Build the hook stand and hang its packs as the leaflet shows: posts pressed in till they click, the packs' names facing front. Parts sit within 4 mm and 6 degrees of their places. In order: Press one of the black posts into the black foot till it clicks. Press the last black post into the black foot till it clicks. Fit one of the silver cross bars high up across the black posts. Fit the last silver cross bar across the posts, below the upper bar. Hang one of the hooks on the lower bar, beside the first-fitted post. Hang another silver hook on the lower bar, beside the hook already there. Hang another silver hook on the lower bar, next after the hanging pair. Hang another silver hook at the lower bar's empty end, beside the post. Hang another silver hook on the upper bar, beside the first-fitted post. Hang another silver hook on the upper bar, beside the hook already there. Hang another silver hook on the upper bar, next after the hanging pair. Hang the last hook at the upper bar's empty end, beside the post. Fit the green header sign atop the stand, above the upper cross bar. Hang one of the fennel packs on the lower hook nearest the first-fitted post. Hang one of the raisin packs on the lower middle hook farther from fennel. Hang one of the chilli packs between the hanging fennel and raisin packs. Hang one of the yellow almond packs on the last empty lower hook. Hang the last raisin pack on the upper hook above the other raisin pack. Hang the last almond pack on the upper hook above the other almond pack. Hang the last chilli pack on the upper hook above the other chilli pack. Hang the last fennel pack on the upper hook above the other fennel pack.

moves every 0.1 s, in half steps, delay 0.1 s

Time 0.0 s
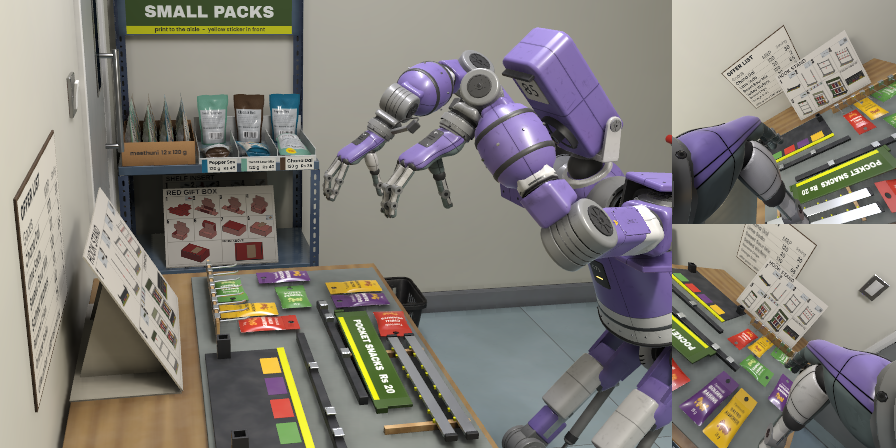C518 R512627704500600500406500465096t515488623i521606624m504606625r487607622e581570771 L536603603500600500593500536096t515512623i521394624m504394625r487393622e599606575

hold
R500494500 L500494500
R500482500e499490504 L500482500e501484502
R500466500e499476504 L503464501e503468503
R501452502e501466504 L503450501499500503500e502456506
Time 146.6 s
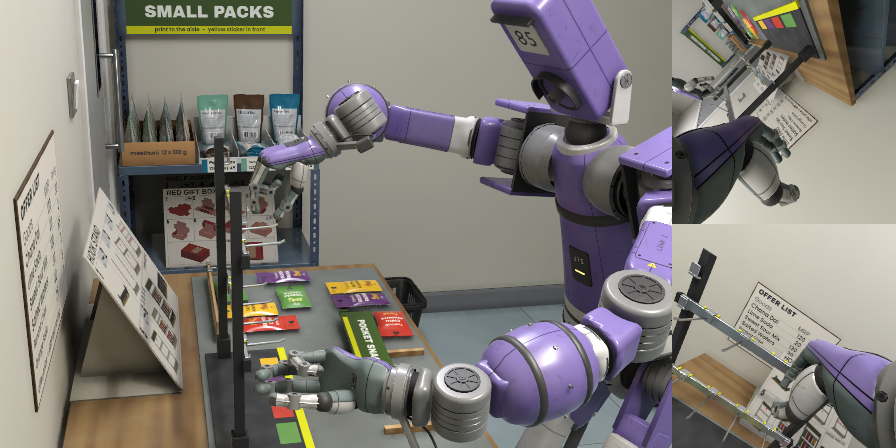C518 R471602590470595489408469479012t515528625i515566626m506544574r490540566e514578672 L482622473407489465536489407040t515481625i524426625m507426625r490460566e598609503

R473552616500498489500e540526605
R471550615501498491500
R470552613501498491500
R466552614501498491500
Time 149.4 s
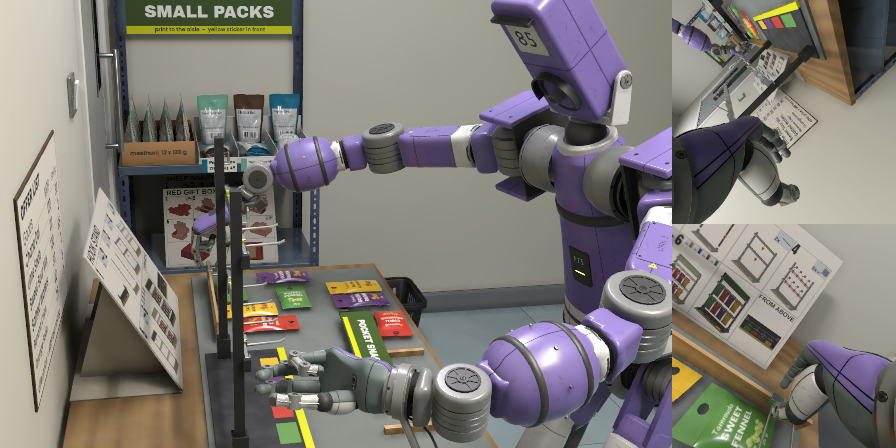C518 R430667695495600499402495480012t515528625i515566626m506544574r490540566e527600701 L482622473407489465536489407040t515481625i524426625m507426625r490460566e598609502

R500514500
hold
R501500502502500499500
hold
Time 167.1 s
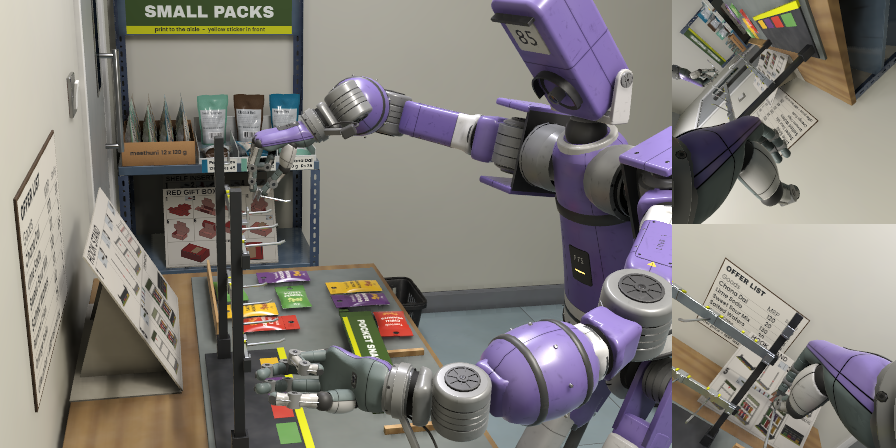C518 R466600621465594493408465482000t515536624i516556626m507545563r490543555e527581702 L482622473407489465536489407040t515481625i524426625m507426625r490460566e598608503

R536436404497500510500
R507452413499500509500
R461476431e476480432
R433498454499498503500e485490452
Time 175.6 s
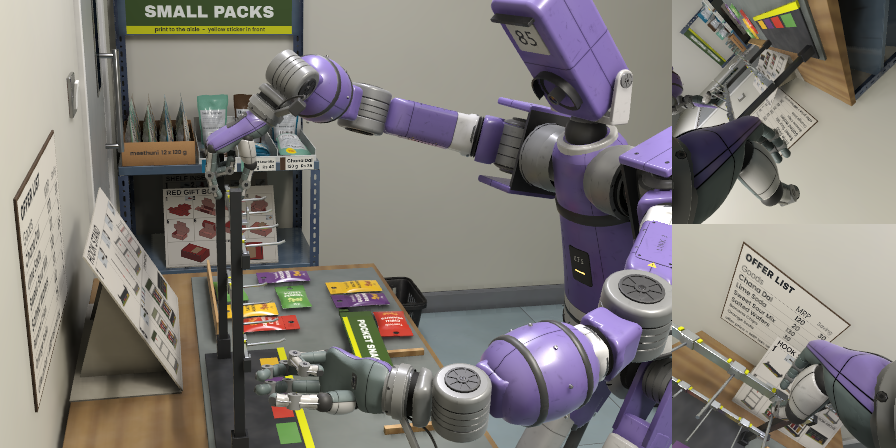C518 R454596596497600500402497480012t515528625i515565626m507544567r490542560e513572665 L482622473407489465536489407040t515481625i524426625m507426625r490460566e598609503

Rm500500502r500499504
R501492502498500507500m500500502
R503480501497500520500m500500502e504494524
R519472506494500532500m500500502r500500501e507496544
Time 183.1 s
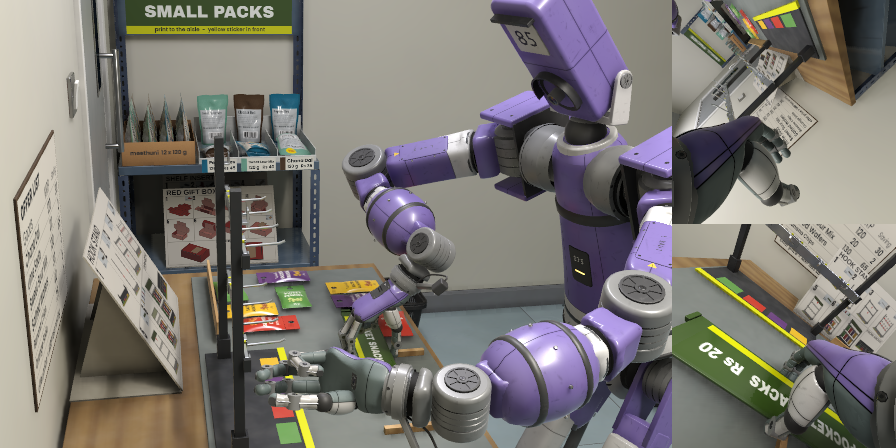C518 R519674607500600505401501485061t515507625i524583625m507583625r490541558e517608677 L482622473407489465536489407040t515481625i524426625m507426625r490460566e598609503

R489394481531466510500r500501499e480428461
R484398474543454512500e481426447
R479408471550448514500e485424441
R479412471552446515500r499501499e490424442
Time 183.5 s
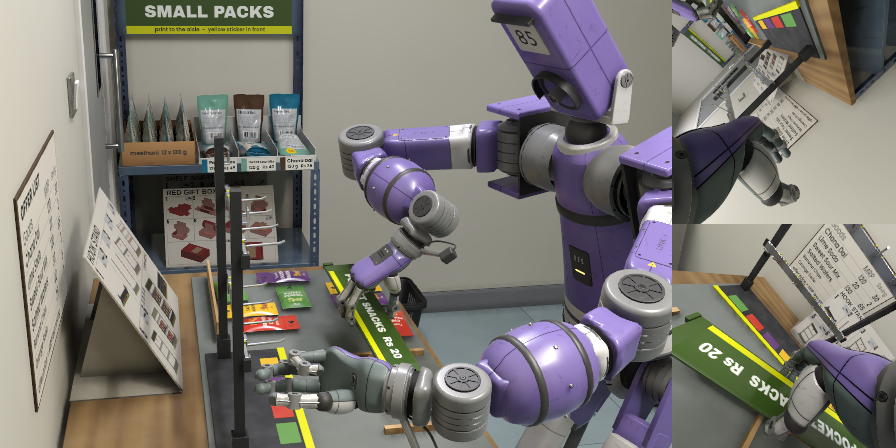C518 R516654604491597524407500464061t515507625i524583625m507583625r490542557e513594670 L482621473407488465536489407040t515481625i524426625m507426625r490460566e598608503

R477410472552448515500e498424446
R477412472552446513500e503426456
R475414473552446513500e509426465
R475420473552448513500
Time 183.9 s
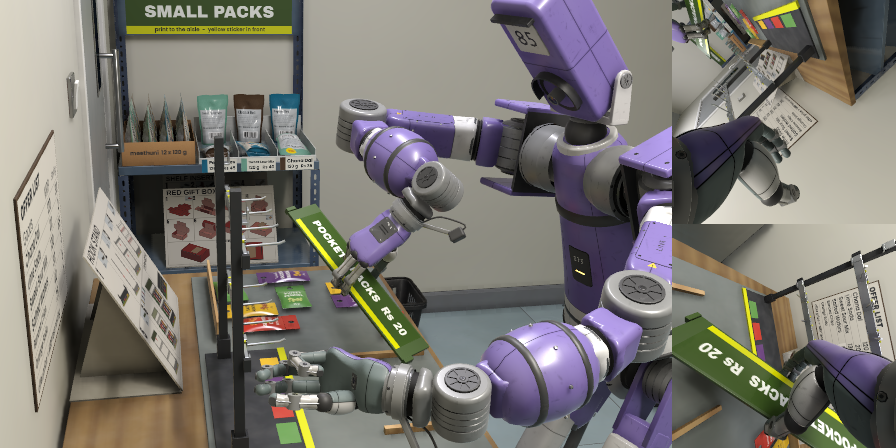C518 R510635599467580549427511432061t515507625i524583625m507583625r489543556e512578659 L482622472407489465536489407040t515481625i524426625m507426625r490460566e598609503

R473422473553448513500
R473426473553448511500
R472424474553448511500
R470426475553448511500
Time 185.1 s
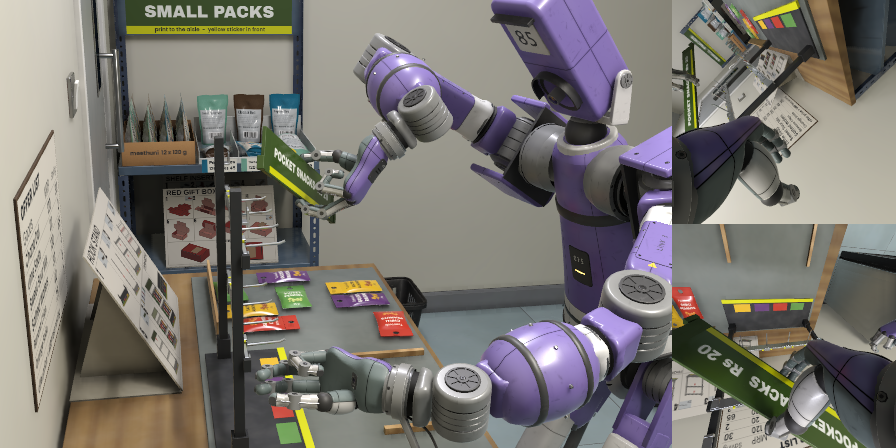C518 R487586582403509521498589454061t514507625i524583625m507583625r489543556e522548652 L482622473407489465536489407040t515481625i524426625m507426625r490460566e598609503

R445442471555452510500
R435450472548458510500
R432466476537468508500t502518499i500492500e503496490
R436484481521482505500e500502487
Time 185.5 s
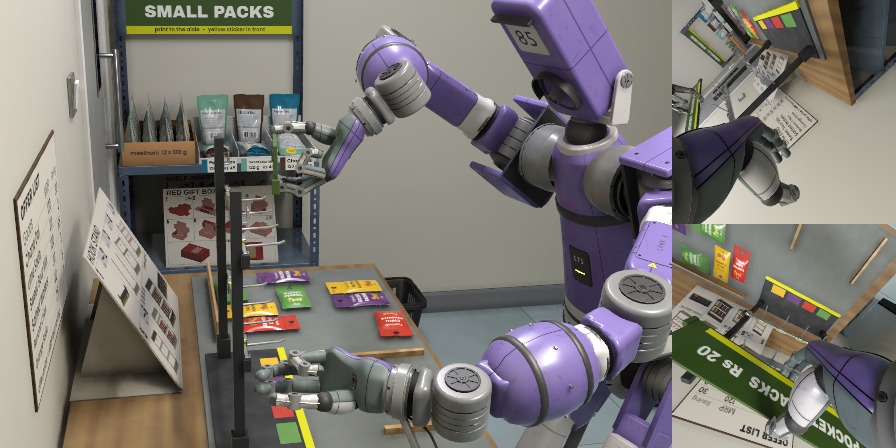C518 R475574575401500489501600490061t514507625i524583625m507583625r489543556e524545651 L482622473407489465536489407040t515481625i524426625m507426625r490460566e598609503

R453496487
hold
R496500499500498500500
R503500501
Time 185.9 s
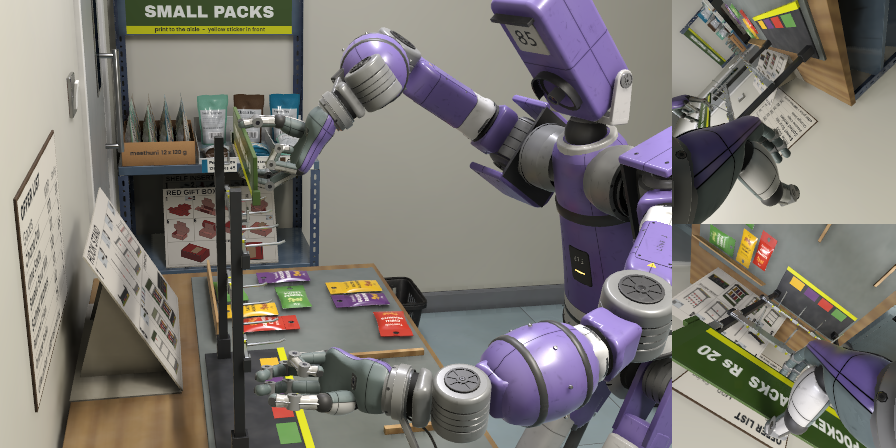C518 R465572572402500481500600500061t515507625i524583626m507583625r489543556e524546649 L482622473407489465536489407040t515481625i524426625m507426625r490460566e598609503

hold
hold
hold
R493500498
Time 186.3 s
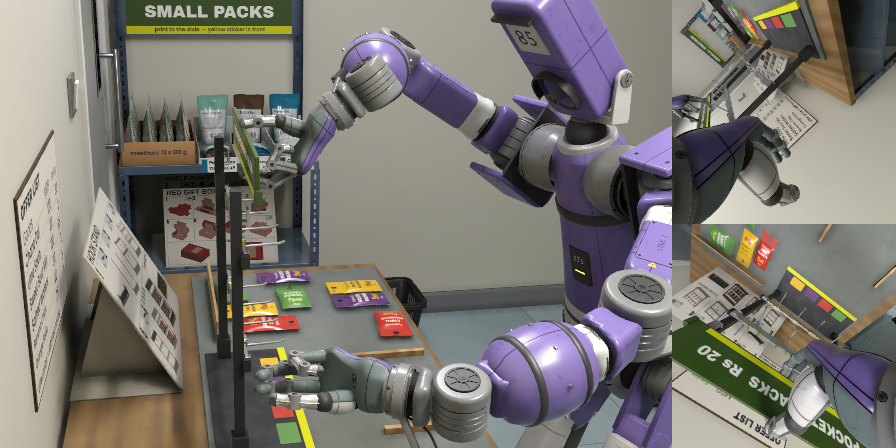C518 R465572572402500480500600500061t515507625i524583626m507583625r489543556e524546649 L482622473407489465536489407040t515481625i524426625m507426625r490460566e598609503

R486502497498502501500
R484502497
R489500498
R489500498
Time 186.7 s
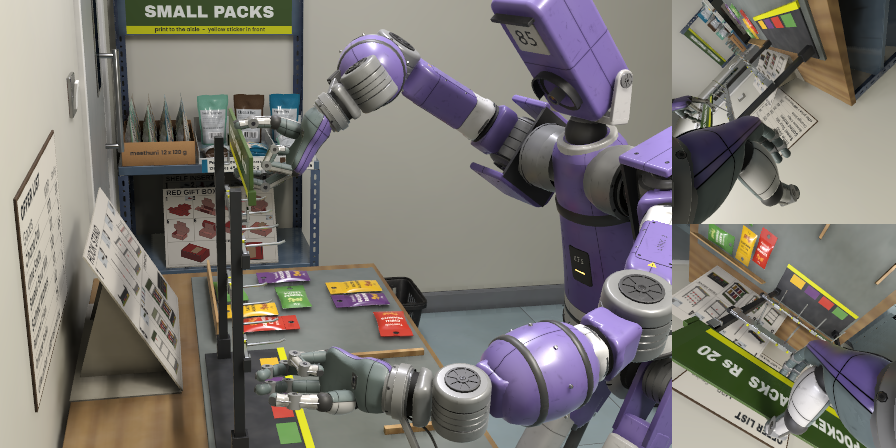C518 R463572571402499481499600499061t515507625i524583626m507583625r489543556e523547648 L482622473407489465536489407040t515481625i524426625m507426625r490460566e598609503

R488502496
hold
R496502495
R498502494t502518499m499491499
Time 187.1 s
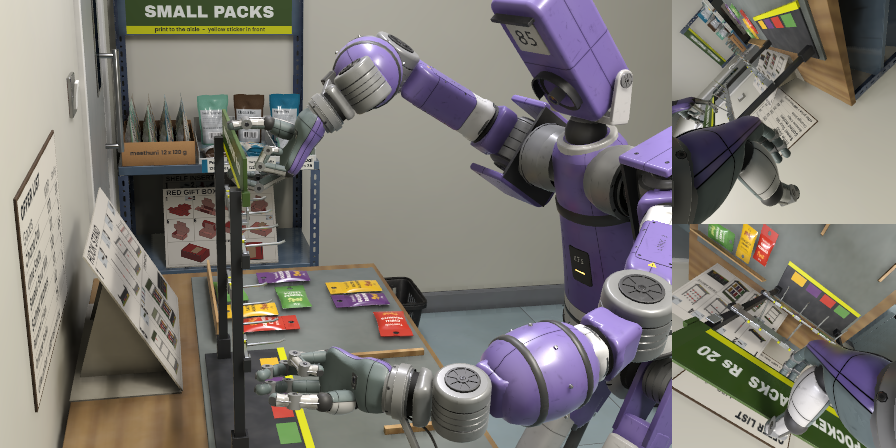C518 R461573571402499481499600499061t515507625i524583626m507583625r489543556e523548648 L482622473407489465536489407040t515481625i524426625m507426625r490460566e598609503

R500504494
R499506498
R500510500
R501514502
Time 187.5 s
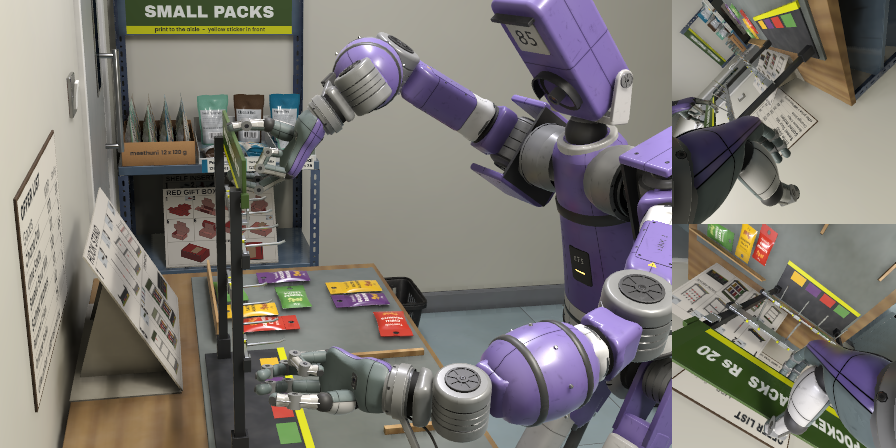C518 R461573570402499481499600499061t515507625i524583626m506583625r489543556e523548647 L482622473407489465536489407040t515481625i524426625m507426625r490460566e598609503

R501516502
R501516502
R500518500
R500518500
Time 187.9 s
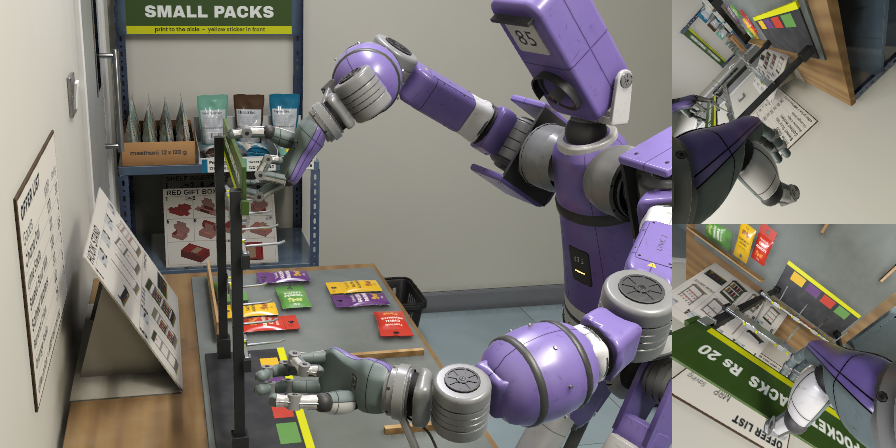C518 R461576570402499481499600499061t516507625i524583626m506583625r489543556e522549647 L482622473407489465536489407040t515481625i524426625m507426625r490460566e598609503

R500516500499500498500
hold
hold
hold
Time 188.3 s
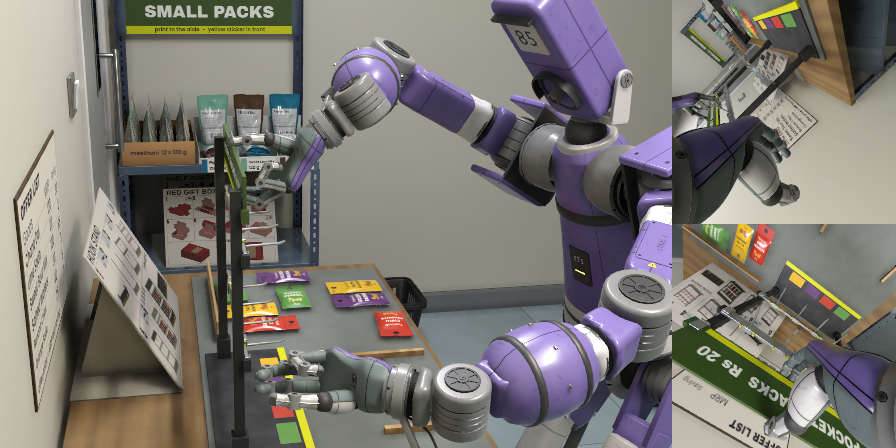C518 R461579570402500481500600499061t515507625i524582626m506583625r489543556e521550647 L482622473407489465536489407040t515481625i524426625m507426625r490460566e598609503

Rt501514499i499494499m500493499
Rt500505500i500498500m500498500
Rt500499500i500501500m500501500
Ri500502500m500502500
Rt500499500i500503500m500503500
Rt500499500i500503500m500503500
Rt500495500i500507500m500507500r500499502
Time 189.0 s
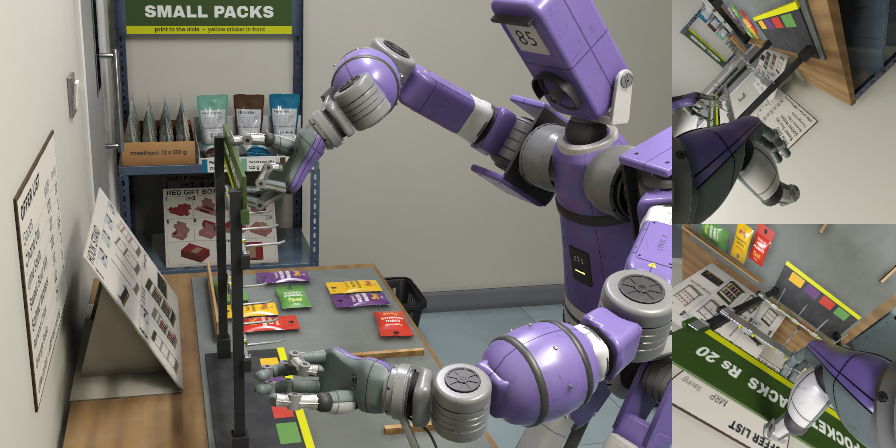C518 R461579570402500481500600499067t515503624i524585626m506585625r489543556e521550647 L482622473407489465536489407040t515481625i524426625m507426625r490460566e598609503

Rt500490500i500511500m500511500r500499505
Rt500492500r501497506
Rt500498500r501498506
R507500502t500503500r501499505
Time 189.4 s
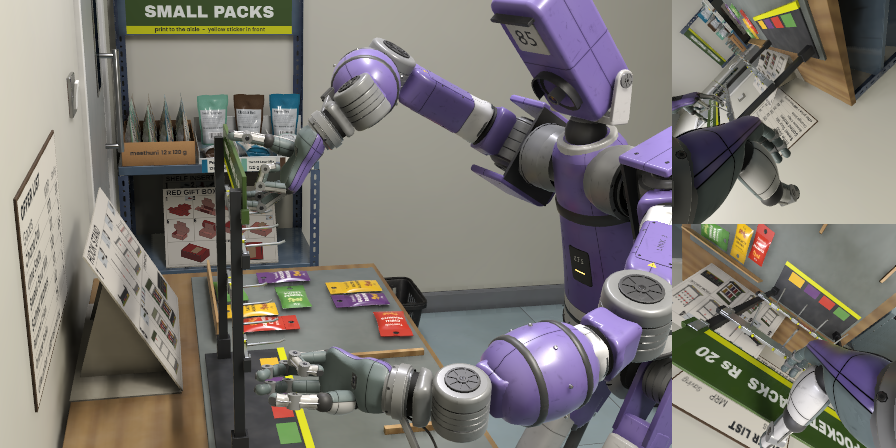C518 R461579570402500481500600499086t515494624i524596626m506595626r490541561e521550647 L482622473407489465536489407040t515481625i524426625m507426625r490460566e598609503

R537500508
R567500514r500500502e511478519
R576498517e513474519
R565500515
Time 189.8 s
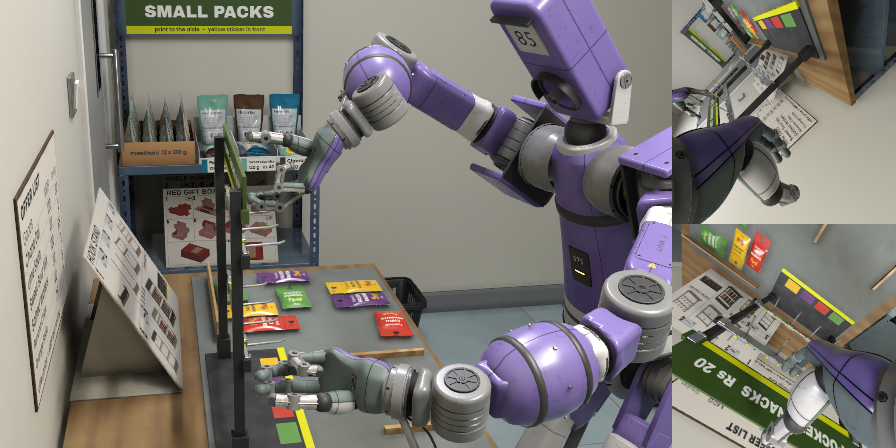C518 R470580572402500481500600499084t515497625i524596626m506596625r490540565e522548650 L482622473407489465536489407040t515481625i524426625m507426625r490460566e598609503

R539498507
hold
R500500500
hold
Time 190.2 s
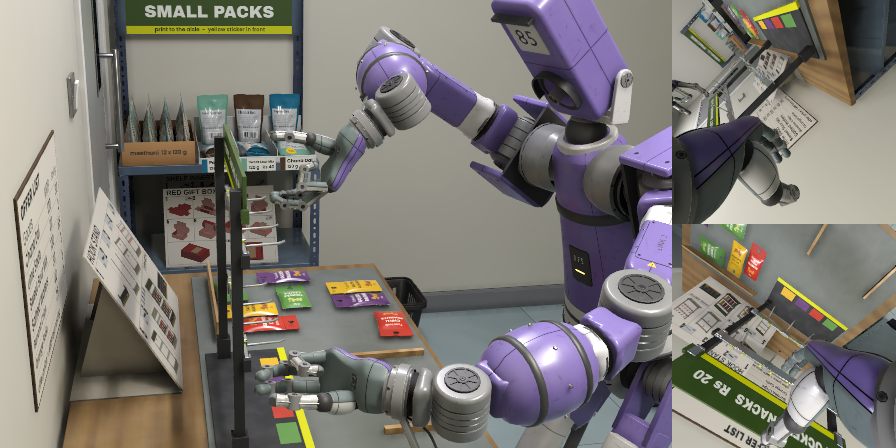C518 R477579574402500481500600499084t515497625i524596626m506596625r490540566e524546652 L482622473407489465536489407040t515481625i524426625m507426625r490460566e598609503

B499499501
B494495508
B484488522
B473479537
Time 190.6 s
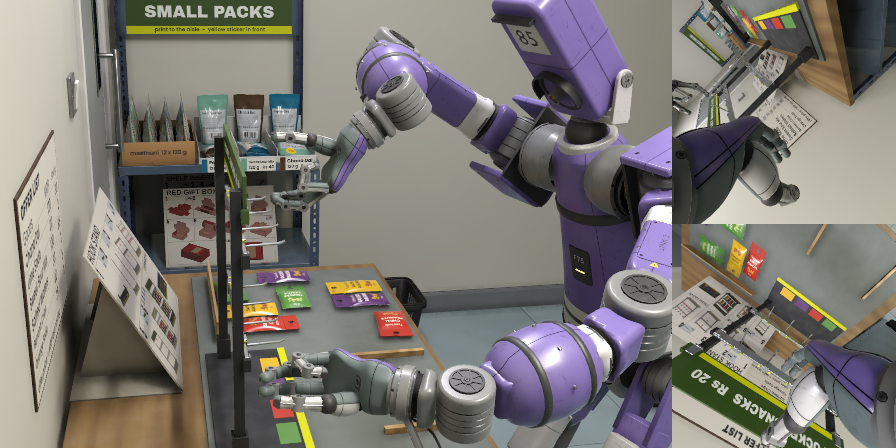C518 R478580573402500480500600499084t515497625i524596626m506596625r490540566e524546652 L484622472407489464537490408040t515481625i524426625m507426625r490460566e599608504

B465471548
B460467553
B460467555
B464470550
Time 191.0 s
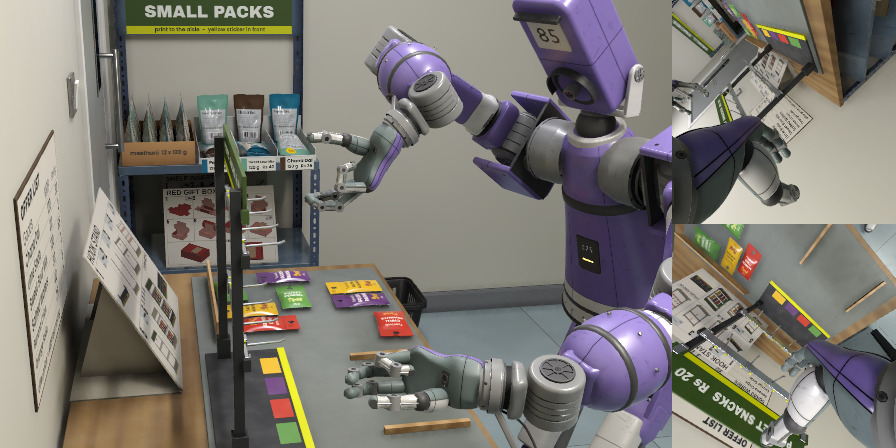C518 R494579571406500466500600499084t515497625i524596626m506596625r490540566e527546655 L514622472413489451550489414040t515481625i524426625m507426625r490460566e620608517

B472477540
B481485526
hold
hold
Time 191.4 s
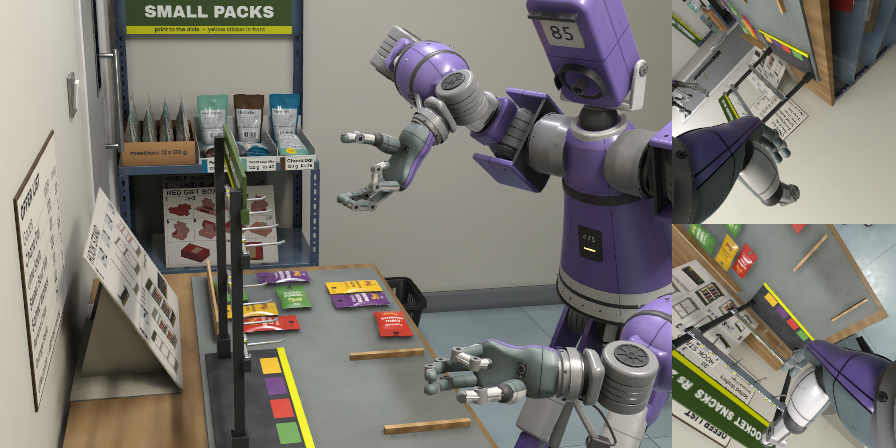C518 R505579572410500457500600499084t515497625i524596626m506596625r490540566e530546658 L536621475419489443558489419040t515481625i524426625m507426625r490460566e639609533

hold
hold
hold
hold
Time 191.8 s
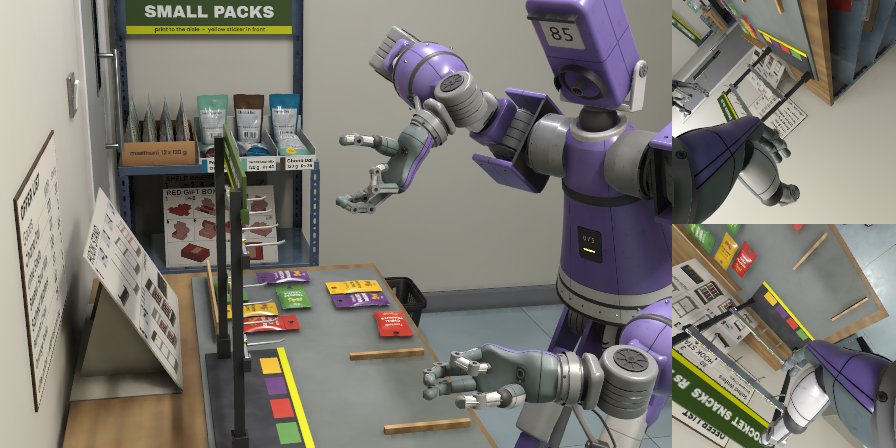C518 R504580570410500457500600499084t515497625i524596626m506596625r490540566e530546658 L534622474419489443558489419040t515481625i524426625m507426625r490460566e639609532

hold
hold
hold
hold
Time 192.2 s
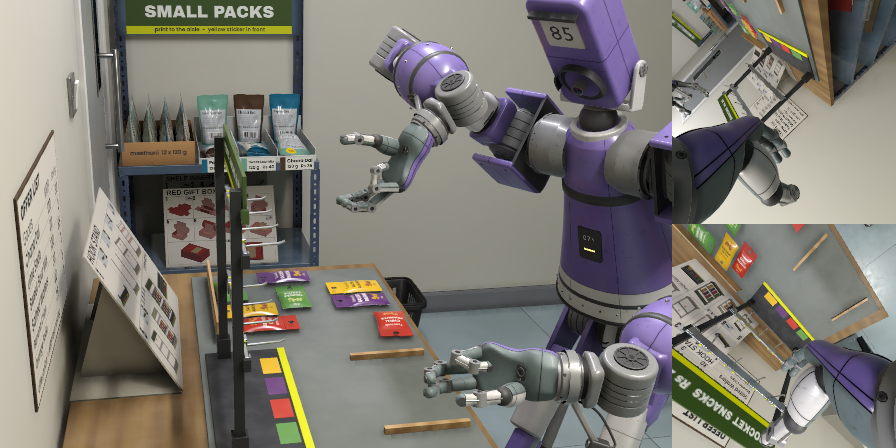C518 R504580571410500457500600499084t515497625i524596626m506596625r490540566e530546658 L534622474419489443558489419040t515481625i524426625m507426625r490460566e639609533

R495518521486514497500t500503500i500497500m500497500
R490538544473528490500t500504500i500496500m500495500
R484556563461540486500t500504500i500496500
R481560571454548485500t500504500i500496500m500495500
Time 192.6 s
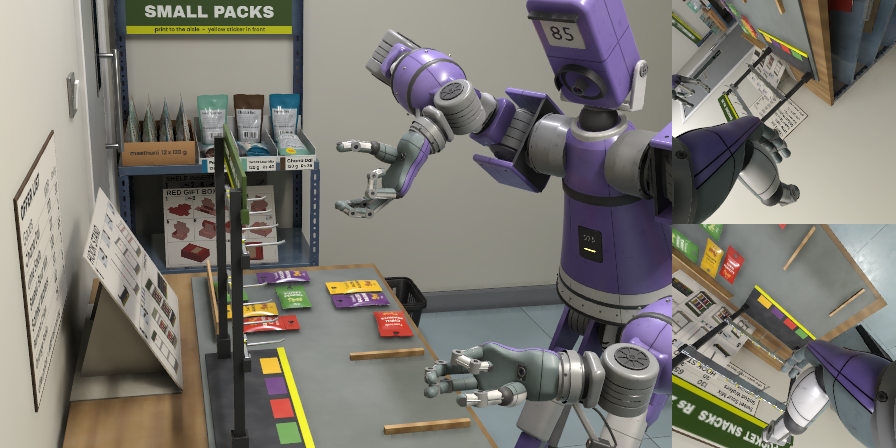C518 R503584577405499469504599486077t515501625i524593626m506593625r490540566e528548660 L535622474419489443558489419040t515481625i524426625m507426625r490460566e639609533

R481564573453550483500t500501500i499500500m500500499
R481562573451550481500t500504500i500498500m500498500
R479562573451550481500t500501500e477536542
R477562578451552481500t500503500m500497500
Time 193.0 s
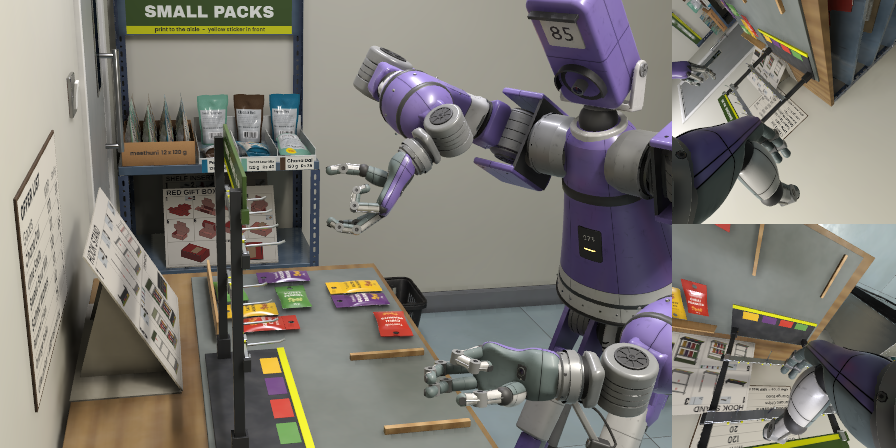C518 R499598594400506504503587451071t515504625i524591626m506590625r490540566e522556667 L535622474419489443558489419040t515481625i524426625m507426625r490460566e639609533

R477562578452552483500t500510500i500495500m500494499r500501498
R476560576452552483500t500501500i500499500m500499500r500500501
R476560576452552483500t500498500m500502501r500500501
R475562579451552481500m500503501
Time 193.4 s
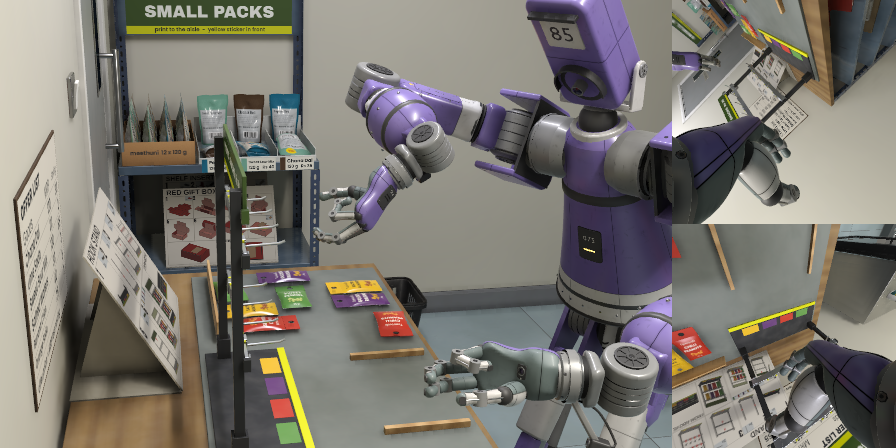C518 R494611611410525535489565425063t515509625i524587626m506586625r490540565e518565678 L535622474419489443558489419040t515481625i524426625m507426625r490460566e639609532

R475560579452550483500
R474560582452550483500e504540583
R473558580453550483500
R472560582451552481500
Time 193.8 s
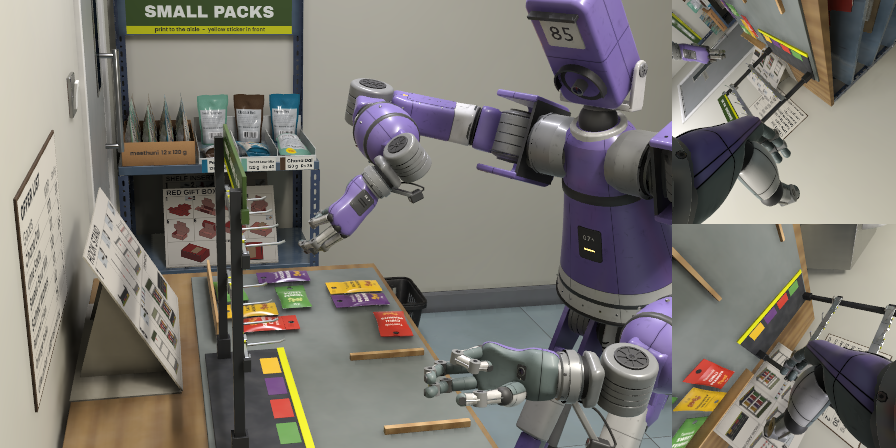C518 R490625629430550551465539415068t515505625i524588626m506589626r490540566e517575694 L535622474419489443558489419040t515481625i524426625m507426625r490460566e639609533

R474562582452550483500
R475560583452550483500
R473558584452550483500
R473558586452550483500
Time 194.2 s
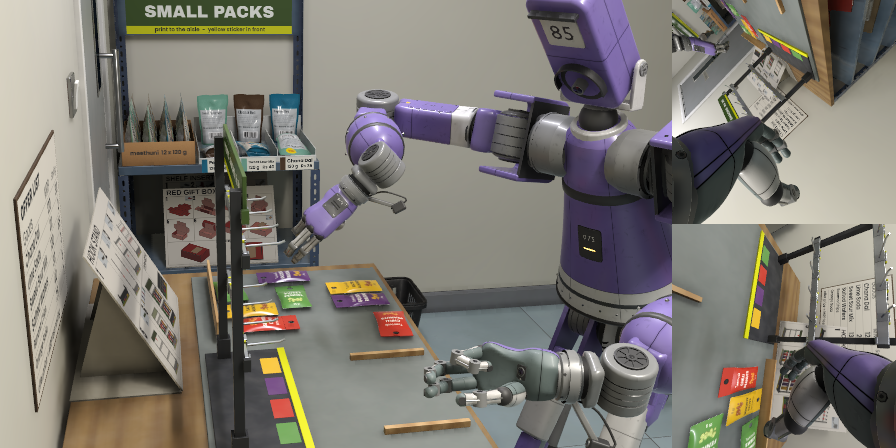C518 R486639646457576550438515423068t515505625i524588626m506589626r490540566e522584713 L535622474419489443558489419040t515481625i524426625m507426625r490460566e639608533

R474562588452550483500
R474562588452548483500
R474562588452550483500
R473562586454548485500
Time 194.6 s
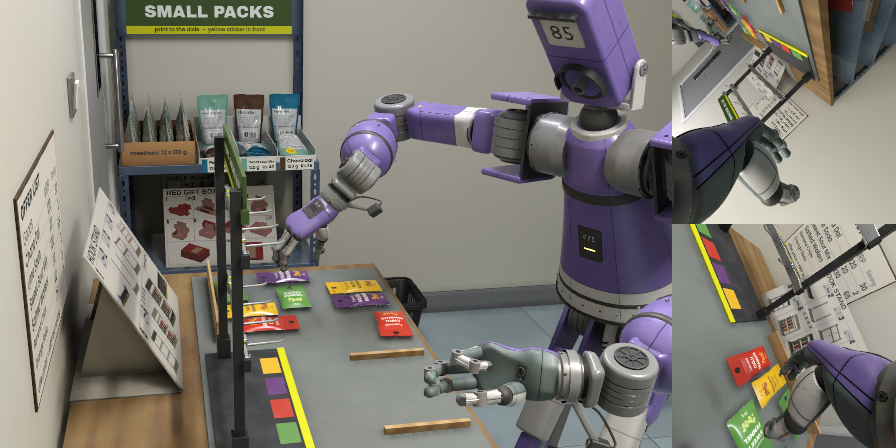C518 R482652664483594530415501448068t515505625i524588626m506589626r490540566e534589730 L535622474419489443558489419040t515481625i524426625m507426625r490460566e639608533

R476570581457544486500e550510544
R483578570464538488500e535510528
R490574544476524492500e512508509
R495562517489510498500e493504492
